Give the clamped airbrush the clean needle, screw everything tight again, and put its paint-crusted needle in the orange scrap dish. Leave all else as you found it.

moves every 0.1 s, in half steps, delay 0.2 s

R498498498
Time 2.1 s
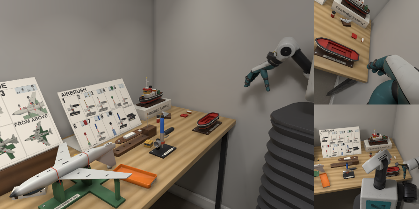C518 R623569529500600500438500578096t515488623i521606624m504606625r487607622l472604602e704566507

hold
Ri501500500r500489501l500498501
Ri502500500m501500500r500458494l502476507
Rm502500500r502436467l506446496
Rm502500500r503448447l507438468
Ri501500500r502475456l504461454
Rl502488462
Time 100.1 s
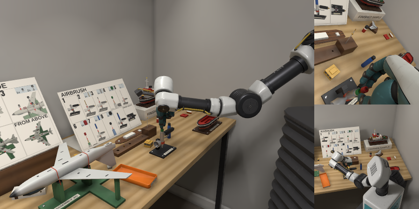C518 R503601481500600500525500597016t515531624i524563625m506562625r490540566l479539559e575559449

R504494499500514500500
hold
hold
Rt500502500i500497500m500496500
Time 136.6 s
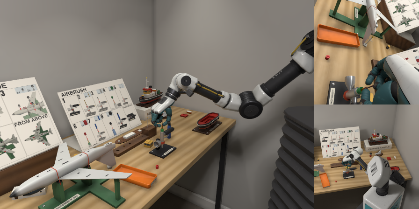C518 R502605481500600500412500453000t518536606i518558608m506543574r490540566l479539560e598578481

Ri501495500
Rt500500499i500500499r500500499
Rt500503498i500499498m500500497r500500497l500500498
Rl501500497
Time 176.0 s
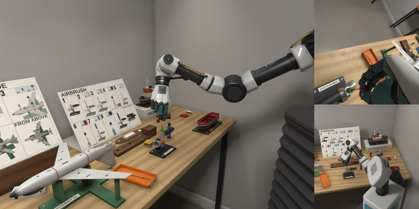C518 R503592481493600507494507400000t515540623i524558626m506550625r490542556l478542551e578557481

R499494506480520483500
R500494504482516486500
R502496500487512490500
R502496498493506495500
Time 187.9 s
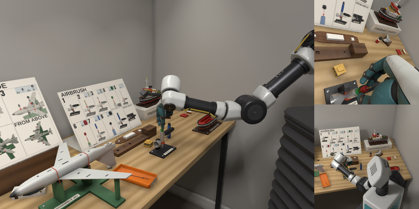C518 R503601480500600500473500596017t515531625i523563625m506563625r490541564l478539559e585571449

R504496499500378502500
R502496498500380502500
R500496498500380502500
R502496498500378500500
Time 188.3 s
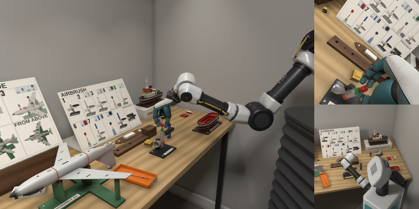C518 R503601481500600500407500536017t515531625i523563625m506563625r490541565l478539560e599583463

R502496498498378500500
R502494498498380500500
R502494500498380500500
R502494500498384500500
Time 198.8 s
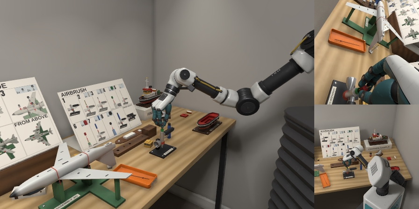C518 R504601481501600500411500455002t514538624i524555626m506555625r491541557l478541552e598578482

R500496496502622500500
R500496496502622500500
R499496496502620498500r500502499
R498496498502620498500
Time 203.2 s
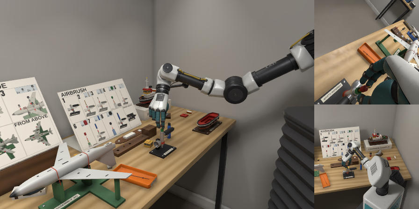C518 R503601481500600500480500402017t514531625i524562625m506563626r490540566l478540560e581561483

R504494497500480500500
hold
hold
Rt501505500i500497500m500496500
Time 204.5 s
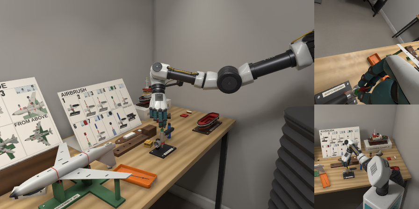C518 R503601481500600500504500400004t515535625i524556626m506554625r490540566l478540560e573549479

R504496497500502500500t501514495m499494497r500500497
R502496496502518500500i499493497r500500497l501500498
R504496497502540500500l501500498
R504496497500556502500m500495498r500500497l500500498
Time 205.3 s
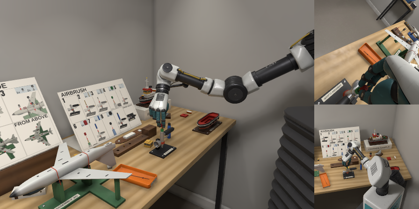C518 R503601481500600500471500404001t515538624i524555625m506554625r490540560l479540554e582562483

R503496494500616500500r500501499
R500496496500618500500t501513496i499494498m500496498r499501499l500501499
R500496496500620502500t501514495m500495497l500501499
R500496496502620502500r499501499
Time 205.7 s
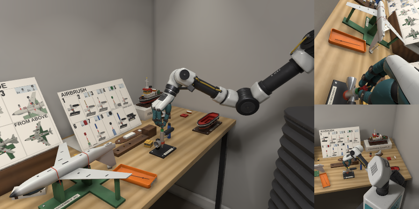C518 R503601481501600500411501454002t515538624i523556625m506554625r491541557l479541552e599579480

R500496496502622500500m500495498r500501499
R499496496502620498500i498494497r500502499
R498496498502620498500
R498496498502620498500
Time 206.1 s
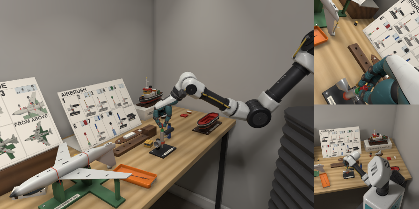C518 R504601481500600499406500535001t515538624i524556625m506554625r490542556l478542551e599583461

R498496498502622498500
R498496498502618498500
R500496500502618498500
R500494500502606498500
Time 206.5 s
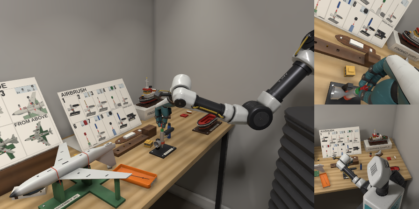C518 R503601480499600498462501592001t515538624i523555625m506554625r490543556l478542551e588574450

R500494500502588496500
R500494500500576496500
R502494500500566498500
R504494500500544498500
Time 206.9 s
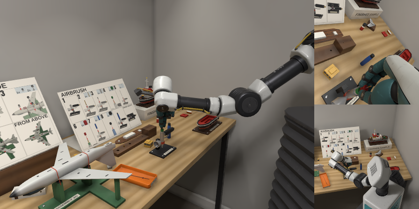C518 R503601480499600500522501597001t515538624i523555625m505554625r490543556l478542551e577562449

hold
Rt500513495i499494498
hold
hold
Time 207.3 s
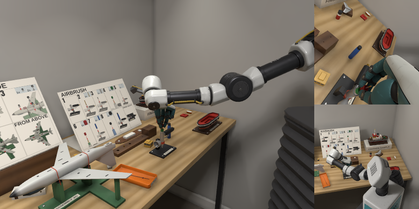C518 R503601480500600500551500586001t515538624i524556625m505554625r490543556l478542551e570549450

Rt500506498i499497499m500497499
R502494500500502500500t501500500i499500500m500499500
Rt500498500i500502500m500502500
R502496498500504500500t500496500i500504500m500504500
Rt500495500i500507500m500508500r500499502l500499501
R502494498500498498500t501495500i500507500m501508500r500500504l500499503
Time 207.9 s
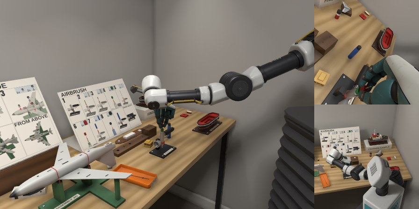C518 R503601481499600500552501585004t515536625i523557625m505555626r490543556l478542551e570549450

R502494498500476498500t501497500i500503500r500499504l500499503
R504496497500454500500m501501500r500498506l501499505
R506498497500440500500r500498505l500500503
R506496497502432500500r500499504l500500503
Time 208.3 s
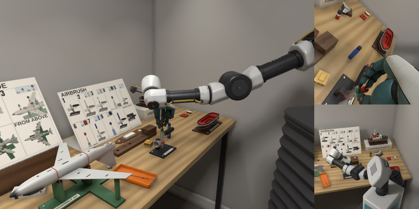C518 R502601481500600500549500587017t515531624i523563625m506563625r490542559l478541554e570550450

R504496499502416500500r500500502l500500502
R504498499500400500500r500500502
R504498499500388500500
R504496500500382500500l501500501
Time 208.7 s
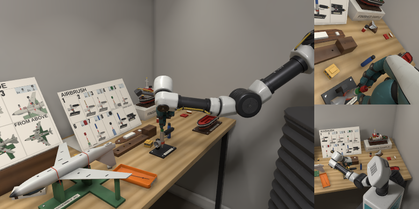C518 R503601480500600500495500600017t515531624i523563625m507563625r490541565l478540558e585571449

R504496500502380502500
R502496498500378502500
R502496498500378502500l500499501
R500494498500380500500
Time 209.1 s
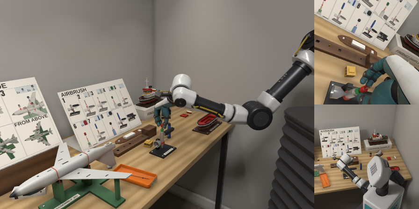C518 R503601481501600500431501572017t515531624i523563625m507563625r490540566l479540559e595580455

R502496498500380500500
R502496498498378500500
R502496498498378500500
R502494500496380500500
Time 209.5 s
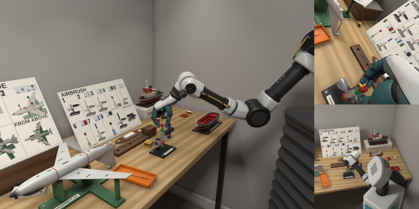C518 R503601481500600501401501487017t515531624i523563625m507563625r490540566l478539560e600581477

R502494500496384500500
R500494500498388500500
R500494498498404500500
R502492496498424500500
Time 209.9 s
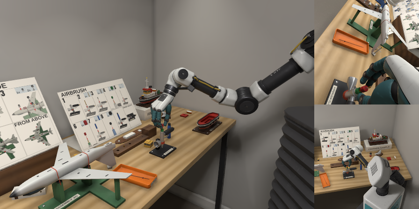C518 R503602481500600501441501419017t515531624i523563625m507563625r490540566l478539560e588568485

R504494499498436500500
R504494499500442500500
R504494499500458500500
hold
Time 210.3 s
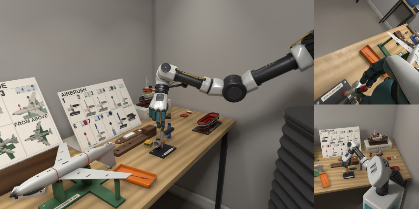C518 R503601481500600500486500401017t515531624i523563625m507563625r490540566l478539560e578557482

hold
hold
Rt500503500i500498500m500496500
Rt500505500i500497501m500495500
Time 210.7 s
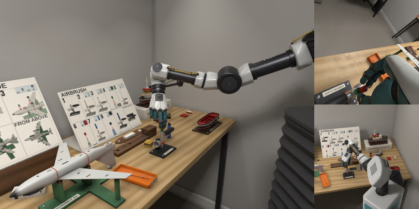C518 R503601481500600499504499400017t515531624i523563625m507563625r490540566l478539560e573549479

Ri500496501m500494500
Rt500505500i500495500m500494500
Rt500504500i500493500m500494500
Rt499500500i500494500m500499500
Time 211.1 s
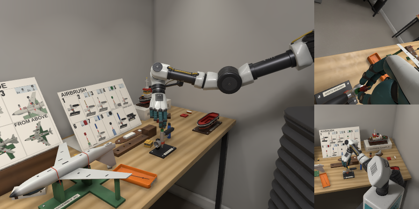C518 R503601481500600500504500400009t515535624i523560626m507558626r490540566l478539560e573549479

Rt500502499i500498499m500498499
Rt500508497i499498498m499496497r500500499l501500499
Rt501511497i499497498m499494497r500500497l501500497
R502496498502518500500
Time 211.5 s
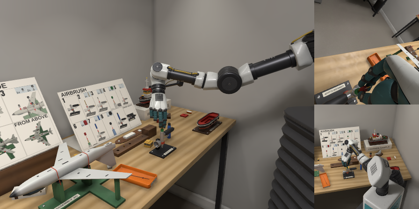C518 R503601481500600500504500400005t515535625i524556626m507556626r490540566l478539560e573549479

R502496498502542500500i499496498r500500497l501500497
R504496497500556500500i499495498m500497499r500500497l501500497
R504496497498560500500t501509497i499494498m500496499
R504496497500574500500t501511496i499494498m500496498r500500497l500500498
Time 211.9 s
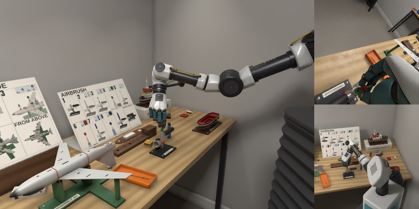C518 R503601481500600501491501400002t516538624i524557626m506554625r490540563l479539557e577555481

R502496496500592500500t501512496i498493498m500495498r500500497l500500498
R503496494500606502500m500495497l500500498
R503496494500616502500r500501498l500501498
R503496494500620502500r500501498
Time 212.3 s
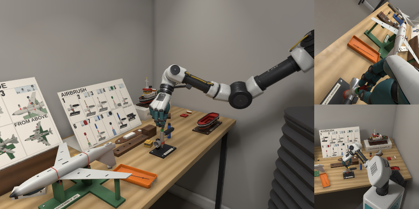C518 R503601481501600501443501418002t516538624i524556625m506554625r490540560l479539554e590569485

R501496494500620500500
R500496496500620500500
R500496496502620500500m500496498r499501499l500501499
R500496496502622500500
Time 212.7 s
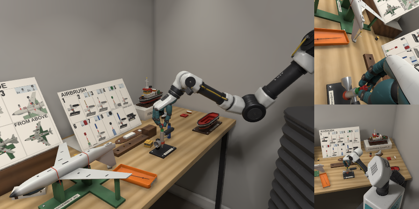C518 R503601481500600499400500494002t516538624i524556626m506554625r490541557l479540552e600582471

R499496496502620498500
R499496496502620498500i499493497r500502499l500501500
R499496496502620498500
R498496498502618498500
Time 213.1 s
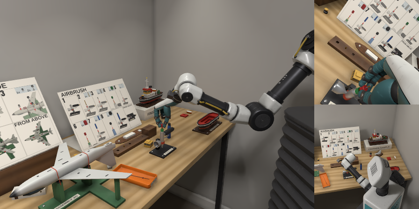C518 R503601481500600499421501562002t516538624i524556626m506554625r490542556l478541551e597582457

R498496498502616498500
R500494498502606498500i498495498m500494497
R500494498502590498500
R500496500500576498500
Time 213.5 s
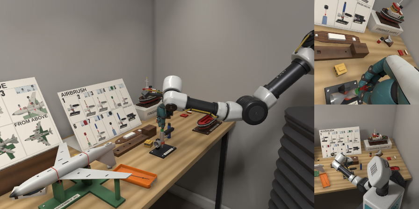C518 R503601480499600499490501600002t515537624i524555625m506554625r490543556l478542551e584570449

R500494500500566498500
R502494500500542498500
hold
hold
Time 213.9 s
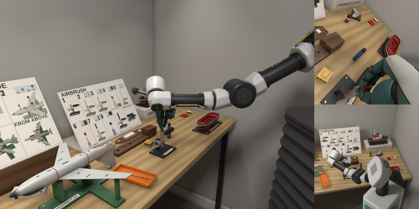C518 R503601480499600500548500588002t515537624i523556625m507554625r490543556l478542551e570550450

hold
R502494498500502500500t501506498i500497499m499497499
Rt500501500i500499500m500499500
R500494498500502498500t500498500i500502500m500502500
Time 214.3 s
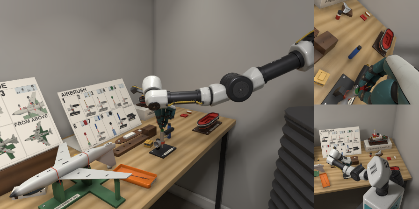C518 R503601481499600500552500586002t515537624i524556625m507554625r490543556l478542551e570550450

R502494498500502498500t500496500i500504500m501504500
Rt500494500i500507500m500508500r500499502l500499501
R502496498m500508500r500497503l500500503
R502496498498478500500t500498500i500503500r500499505l500499503
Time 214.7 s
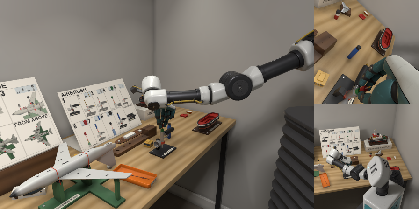C518 R503601481500600500553500585011t515533625i524560625m507558625r490543556l478542551e569549450

R502496498498454500500m500502500r500499503l501498506
R506496497500442500500m500499500r500501505
R504494497502436500500r500499505l500500503
R504496497502418500500r500499505l500500502
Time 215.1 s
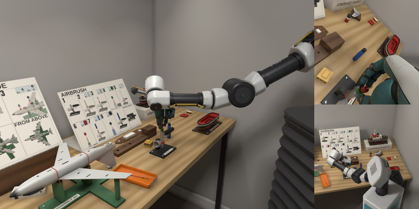C518 R503601481500600499535501594017t515531625i524563625m507564625r490541561l478540556e573555450

R502498498500400500500
R504498499500390500500
R504496500502384500500
R504496499502380500500l501500501
